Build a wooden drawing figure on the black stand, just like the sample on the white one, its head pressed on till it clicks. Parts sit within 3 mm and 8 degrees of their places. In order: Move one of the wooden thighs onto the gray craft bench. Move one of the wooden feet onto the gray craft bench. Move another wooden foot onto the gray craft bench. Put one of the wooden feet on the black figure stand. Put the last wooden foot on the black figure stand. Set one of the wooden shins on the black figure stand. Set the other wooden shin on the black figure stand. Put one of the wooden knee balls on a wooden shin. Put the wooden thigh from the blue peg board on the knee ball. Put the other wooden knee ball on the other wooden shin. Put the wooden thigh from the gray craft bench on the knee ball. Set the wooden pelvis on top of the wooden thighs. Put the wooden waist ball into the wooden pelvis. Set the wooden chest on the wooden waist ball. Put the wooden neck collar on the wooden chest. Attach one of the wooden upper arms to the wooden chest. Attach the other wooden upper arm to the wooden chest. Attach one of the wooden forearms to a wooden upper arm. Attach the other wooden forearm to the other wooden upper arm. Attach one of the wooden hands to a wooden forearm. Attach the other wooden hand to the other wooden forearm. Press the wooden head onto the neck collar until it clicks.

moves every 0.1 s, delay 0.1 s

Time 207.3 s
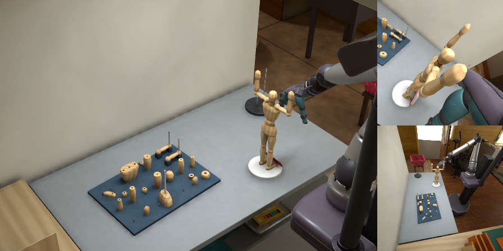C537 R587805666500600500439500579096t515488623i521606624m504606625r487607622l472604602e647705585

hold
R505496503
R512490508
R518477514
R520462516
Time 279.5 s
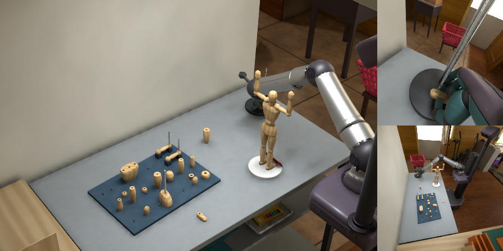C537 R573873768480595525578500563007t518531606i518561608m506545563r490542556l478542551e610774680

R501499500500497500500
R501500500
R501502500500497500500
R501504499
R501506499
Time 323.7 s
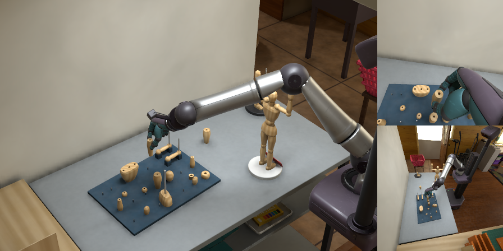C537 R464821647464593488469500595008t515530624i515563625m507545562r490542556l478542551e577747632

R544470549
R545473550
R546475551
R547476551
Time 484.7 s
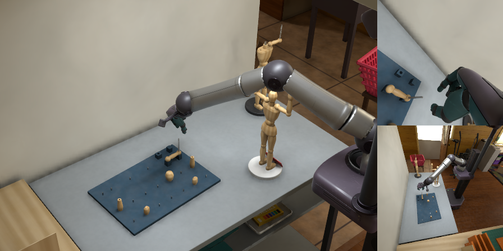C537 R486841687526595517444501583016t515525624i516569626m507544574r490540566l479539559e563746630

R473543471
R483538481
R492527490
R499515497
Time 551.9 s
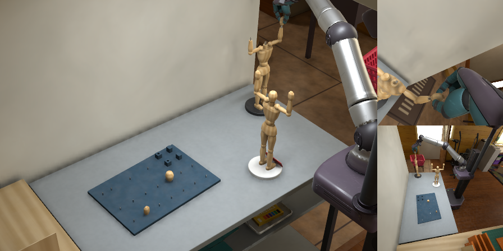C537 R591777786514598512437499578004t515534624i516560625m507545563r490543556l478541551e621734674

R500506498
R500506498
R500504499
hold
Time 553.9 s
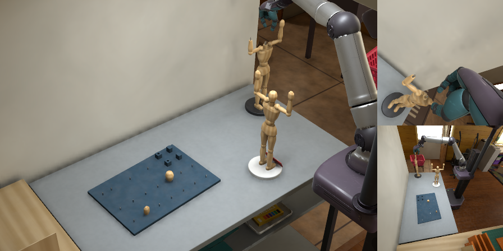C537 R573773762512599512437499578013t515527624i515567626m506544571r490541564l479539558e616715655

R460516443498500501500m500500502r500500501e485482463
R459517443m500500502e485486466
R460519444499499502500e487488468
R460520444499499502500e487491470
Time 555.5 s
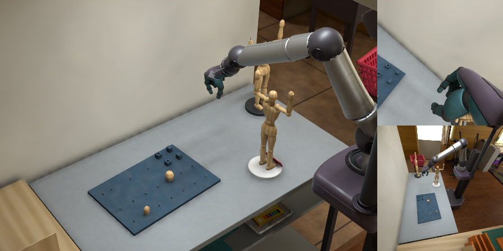C537 R518803689506600506436499577013t515527624i515567626m506543574r490540566l479539559e593708615

R462527447499499501500
R462527447499499502500
R462528447
R462529447499500502500
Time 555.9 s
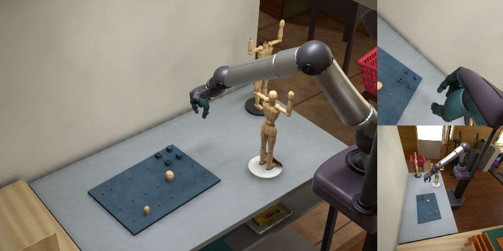C537 R504812672505600505435500576013t515527624i515567626m506543574r490540566l479539559e584713606

R462529447498500501500
R463530447498499501500
R463530448
R463531448499499502500
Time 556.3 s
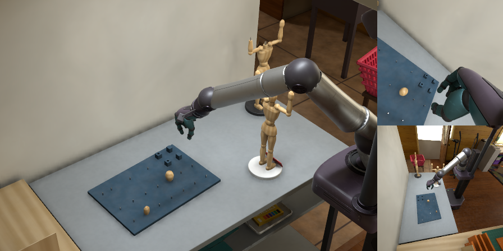C537 R491822655504600503435500576013t515527624i515567626m506543574r490540566l479539559e575721596

R463532448
R463532448499500502500
R464533449499500502500
R464534450498500502500
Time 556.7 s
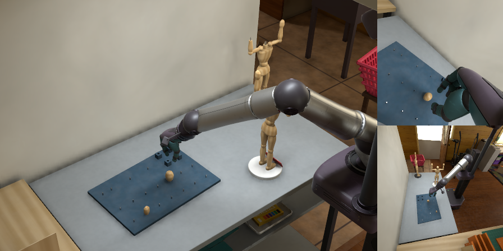C537 R478833637503600502435500576013t515527624i515567626m506543574r490540566l479539559e567733587

R465536450
R465538451
R468540454499499501500
R471542458
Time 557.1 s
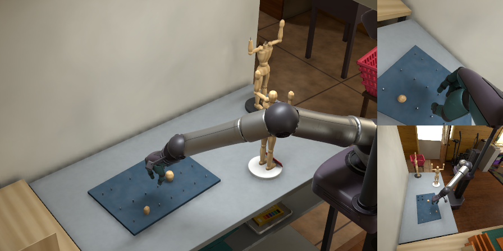C537 R466846621501600501435500576013t515527624i515567626m506543574r490540566l479539559e560748580

R480539469
R488533481
R496520492
hold
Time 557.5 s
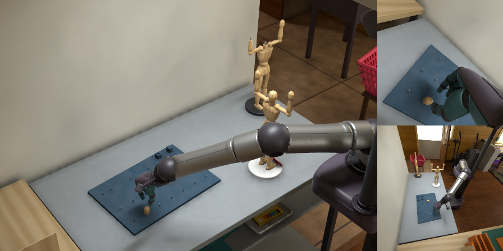C537 R458858611501600500434500575013t515527624i515567626m506543574r490540566l479539559e556763578

R501502500
hold
hold
hold
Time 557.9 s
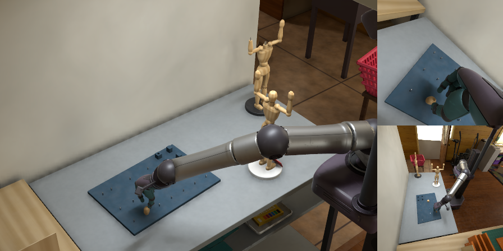C537 R458860611501600500434500575013t515527624i515567626m506543574r490540566l479539559e556766578

hold
hold
R502498501
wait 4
R501508500500500501500
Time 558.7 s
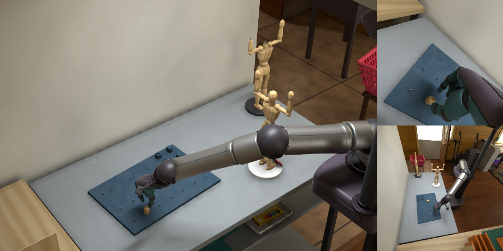C537 R458860611501600500434500575013t515527624i515567626m506543574r490540566l479539559e556765578

R501516500
R502524500
R502524500
R502517500
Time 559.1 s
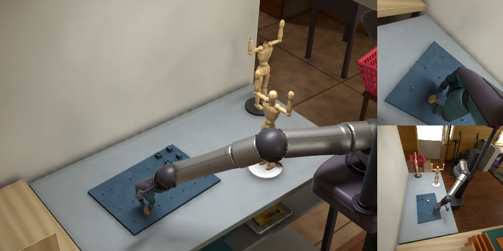C537 R458865611500600500434500575013t515527624i515567626m506543574r490540566l479539559e555768578

hold
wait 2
R501499500
hold
Rt500505500i500495500
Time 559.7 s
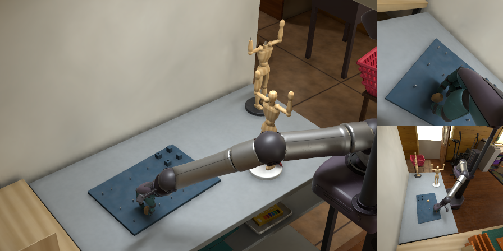C537 R458869611500600500434500575013t515527624i515567626m506543574r490540566l479539559e555772578

hold
Ri500494500
Rt500504500i500494500
Rt500499500i501494500
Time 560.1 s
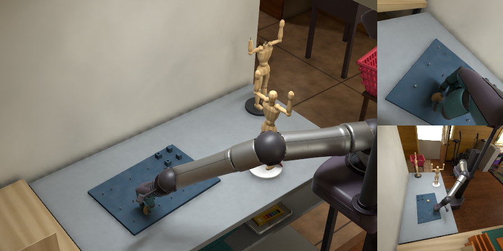C537 R458869611500600500434500575006t515532624i515561626m506543574r490540566l479539559e555772578

Rt500504499i501495498
Rt501511497i502491496m500500497r500500498l500500498
Rt502516495i502488495r500500497l501500497
Rm500500497r500500497
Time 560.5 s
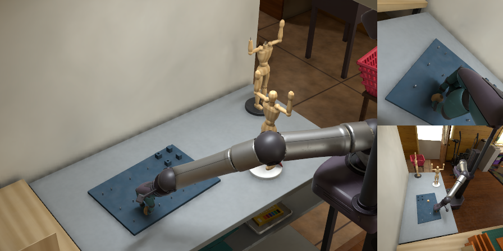C537 R458869611500600500434500575004t515532624i516559625m506543572r490540565l478539558e555772578

Ri502487495m500500497r500500497l501501497
R501493500m500500497r500500497
R502483500m500500497r500500497l500500498
R505470506m500500497r500500497l500500498
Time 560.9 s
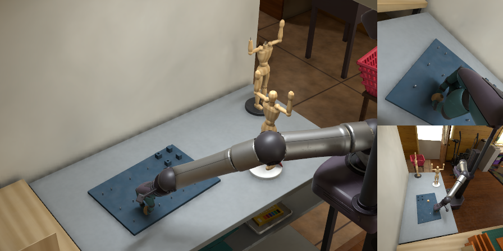C537 R458868611500600500434500575004t515533624i516559625m506543569r490540561l479540555e555772578

R512459516
R519453528m500500497r500501498l500501498
R526452538500501500500
R530454545
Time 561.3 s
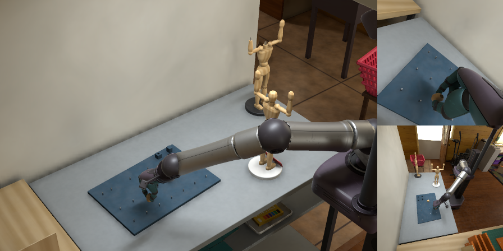C537 R462855617500600500434500575004t515533624i516559625m507544565r490541558l479540552e557761578

R533457548m500501498r499501499l500501499
R534459550
R535461551500501499500
R535462551r500501499
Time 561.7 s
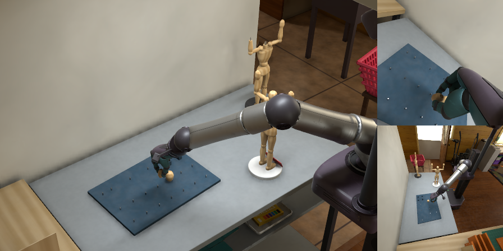C537 R472841633500600500435500576004t515533624i516559625m507545563r490542557l478541551e561743584

R536463552
R536463552501501499500
R536464553
R536465553
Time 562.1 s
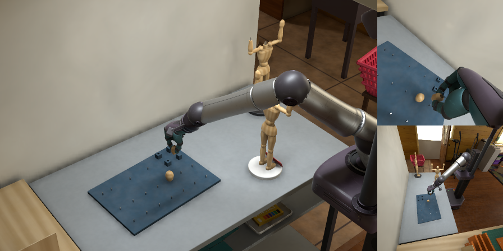C537 R484829650501600500436500576004t515533624i516559625m507545563r490542556l478542551e568730594

R536465553
R536465554
R536466553500501499500
R537466554
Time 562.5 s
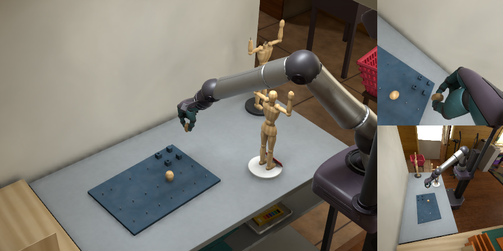C537 R496818668501600501436500577004t515533624i516559625m507545563r490542556l478542551e576720604

R537467554
R537467554
R537468554501501499500
R537468554
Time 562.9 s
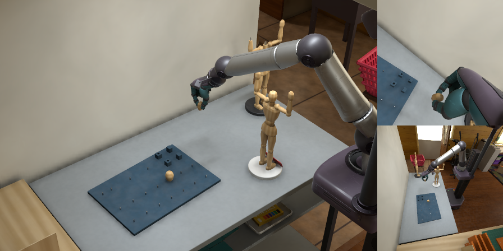C537 R508807686502600501436501577004t515533624i516559625m507545563r490542556l478542551e586713616

R536468554
R537469555
R538469556500501500500
R538469555
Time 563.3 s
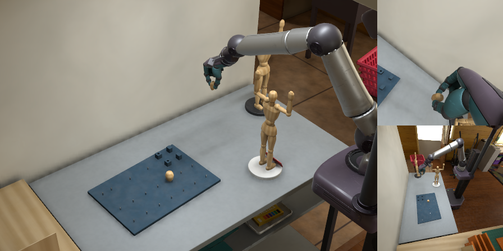C537 R520797704503600501437501578004t515533624i516559625m507545563r490542556l478542551e594709625

R538470555
R537471555
R538472556501501500500
R538472556
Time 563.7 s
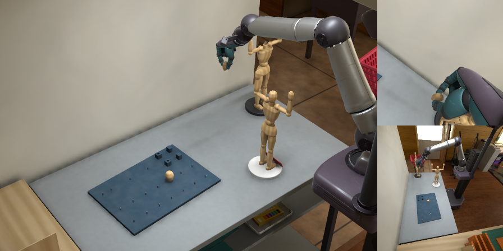C537 R532787722503600501438501578004t515533624i516559625m507545563r490542556l478542551e601709634

R538472556t502514496i501487496
R538473556
R538475556500500499500
R538478555
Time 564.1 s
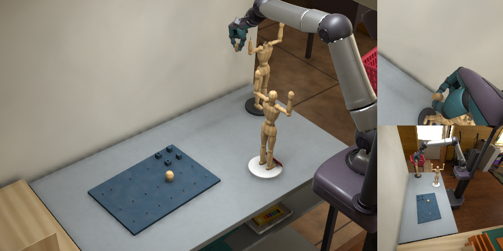C537 R544778741503600502438500579004t516534624i516560626m507545563r490542556l478542551e606711644

R536482552
R531489544501501500500
R522499530
R512505516
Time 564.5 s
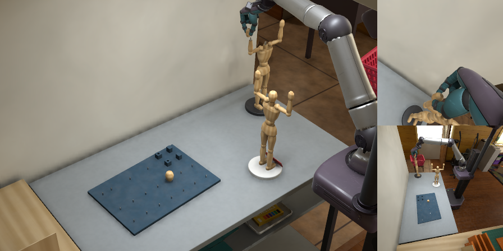C537 R555773758504600502439501579004t516534624i515560626m507545563r490542556l478542551e610718655

hold
hold
R501500500
hold
hold
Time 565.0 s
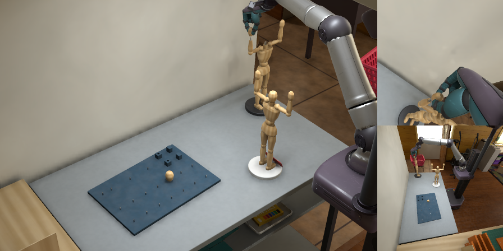C537 R557775761504600502439500579004t516534624i515560626m507545563r490542556l478542551e610720658

hold
hold
hold
R500500498
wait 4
